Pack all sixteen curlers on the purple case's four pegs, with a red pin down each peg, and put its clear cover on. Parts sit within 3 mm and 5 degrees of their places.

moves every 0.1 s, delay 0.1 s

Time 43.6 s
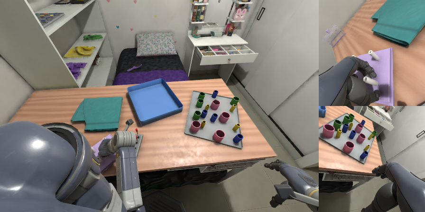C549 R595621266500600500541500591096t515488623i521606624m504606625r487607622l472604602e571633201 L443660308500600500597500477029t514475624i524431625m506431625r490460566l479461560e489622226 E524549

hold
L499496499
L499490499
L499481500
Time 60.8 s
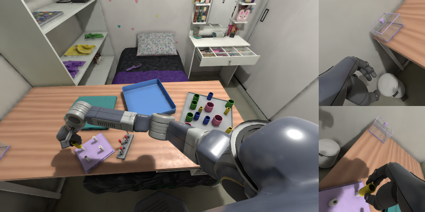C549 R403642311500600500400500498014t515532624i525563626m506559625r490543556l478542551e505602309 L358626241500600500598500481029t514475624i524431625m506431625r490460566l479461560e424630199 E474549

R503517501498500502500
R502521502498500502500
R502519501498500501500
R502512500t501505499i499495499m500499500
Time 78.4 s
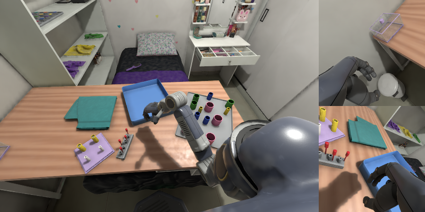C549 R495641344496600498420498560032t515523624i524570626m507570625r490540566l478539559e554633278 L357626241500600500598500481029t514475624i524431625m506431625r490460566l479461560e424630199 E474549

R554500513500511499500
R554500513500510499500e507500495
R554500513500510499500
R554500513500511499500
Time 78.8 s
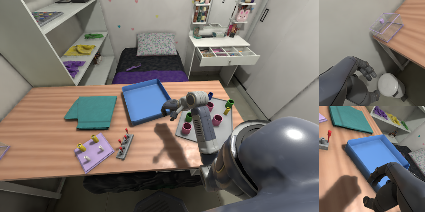C549 R518641350496600499430498572032t515523624i524570626m507570625r490540566l478539559e555634273 L357626241500600500598500481029t514475624i524431625m506431625r490460566l479461560e424630199 E474549

R553500513500511499500
R554499513500510498500
R554499513500510499500
R553500513500511499500
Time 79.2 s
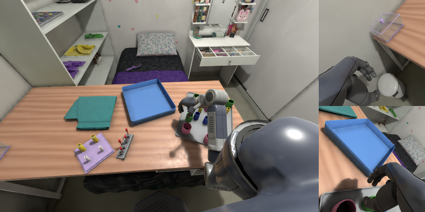C549 R541641356498600499443499582032t515523624i524570626m507570625r490540566l478539559e558633274 L357626241500600500598500481029t514475624i524431625m506431625r490460566l479461560e424630199 E474549

R553500513500511499500
R554499513500510499500e518493509
R554499513500510499500e520492509
R553499512501511499500e519492509
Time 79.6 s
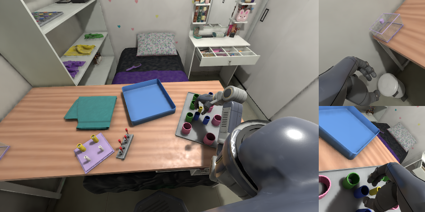C549 R565641362498600499456500590032t515523624i524570626m507570625r490540566l478539559e565631278 L357626241500600500598500481029t514475624i524431625m506431625r490460566l479461560e424630199 E474549

R553499512501511499500
R553500513500510499500
R553500513500510499500
R553499513501511499500
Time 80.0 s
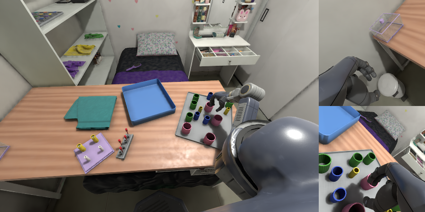C549 R588641368499600499471500596032t515523624i524570626m507570625r490540566l478539559e573626283 L357626241500600500598500481029t514475624i524431625m506431625r490460566l479461560e423630199 E474549

R549502511501510499500
R544506510500509499500
R530509506500506499500
R515511503501503499500
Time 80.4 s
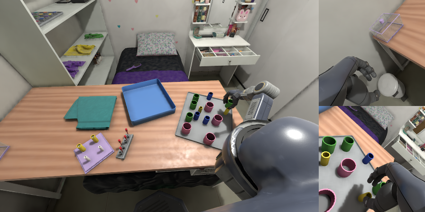C549 R609642373499600500486500599032t515523624i524570626m507570625r490540566l478539559e580620288 L357625241500600500598500481029t514475624i524431625m506431625r490460566l479461560e423630199 E474549

R504508500
R500503499
hold
hold
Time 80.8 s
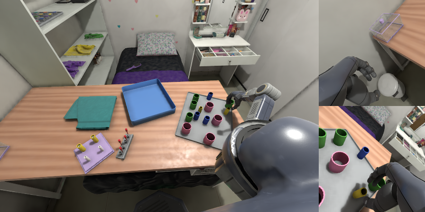C549 R614646374500600500489500599032t515523624i524570626m507570625r490540566l478539559e581620288 L357626241500600500598500481029t514475624i524431625m506431625r490460566l479461560e423630199 E474549

hold
hold
R499499499
R498499498
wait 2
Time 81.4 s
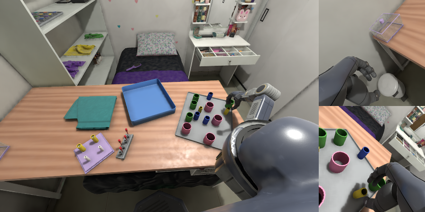C549 R613646374500600500488500599032t515523624i524570626m507570625r490540566l478539559e580620288 L357626241500600500598500481029t514475624i524431625m506431625r490460566l479461560e423630199 E474549

hold
R500503499
R499507498
R499513498
R500517498
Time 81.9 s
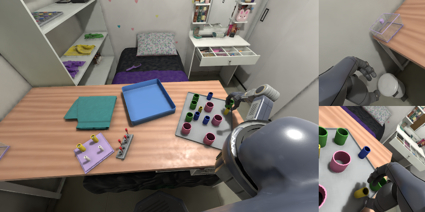C549 R613647374500600500489500599032t515523624i524570626m507570625r490540566l478539559e580621287 L357626241500600500598500481029t514475624i524431625m506431625r490460566l479461560e423630199 E474549

R500515498
R500510499t500504500i500495500m500496500
R500505499t500509500i500491500m500492500
R500502499t500505499i500497499m500498499r500500499
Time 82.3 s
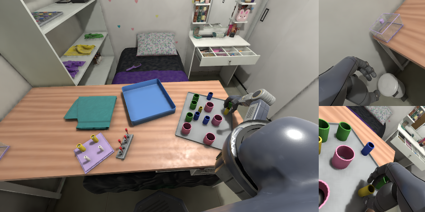C549 R613654374500600500489500599031t515524624i524570626m507569625r490540566l478539559e578622286 L357626241500600500598500481029t514475624i524431625m506431625r490460566l479461560e423630199 E474549

Rt500502500i500497500m500498500r501500500
Rt500503500i500495500m500496500
Ri500496501m500496501
Rt500504500i500496500m500495500
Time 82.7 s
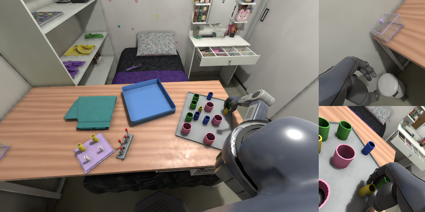C549 R613654374500600500488500599020t515529624i524564626m507565625r491540566l478539559e578622286 L357626241500600500598500481029t514475624i524431625m506431625r490460566l479461560e423630199 E474549

Rt501503499i499498499m500500499r499500500
R500500499t501507498i499495498m499499499r499500498l501500498
Rt502511496i499493497m499498498r499500497
Rr500500497l501500497
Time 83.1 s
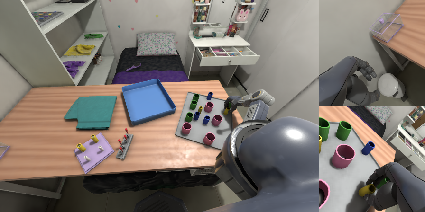C549 R613654374500600500489500599016t515531624i524562626m506561624r490540566l479539559e578622286 L357626241500600500598500481029t514475624i524431625m506431625r490460566l479461560e423630199 E474549

R500496499t502510497i499492498m500496499r500500497
R500489499i498491498r500500497l501500498
R500477499r500500497l500500498
R500463499i498491497m500498499r500500497l500500498e511491505
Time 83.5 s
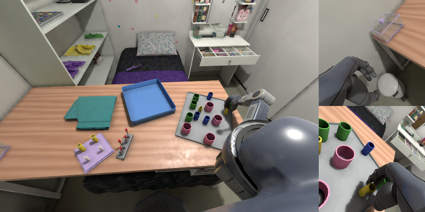C549 R613653374500600500489500599014t515532623i524563626m506560624r490540562l479539556e578622286 L357626241500600500598500481029t514475624i524431625m506431625r490460566l479461560e423630199 E474549

R494457497t502508498i499492497m500499499l500500498e510491504
R484459493t501506499i499493498m501500500r500501497l500501498
R471471488499499500500t502507499l500501498
R459485483499496500500t502509498i498493498m500499500l500501498
